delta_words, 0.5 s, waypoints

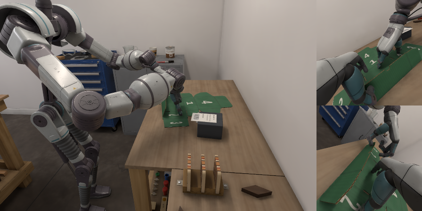R 93 541 1040, 24 97 1, -1 -1 100, 88, tips 22 -17 150, 22 129 153, 9 54 93. L 34 498 1184, 7 98 -18, -97 11 22, 32, tips 24 -22 136, 24 -94 138, 9 -55 93. Base. Camera 559, -3 45 89, 100 6 0

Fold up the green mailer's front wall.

R down 26 near 2 tipnear 2 tipleft 1 close 15t505509502i505484504m500500500 L right 36 down 17 away 1 tipaway 0 close 2t500499499i500500500m500500500 B500500500
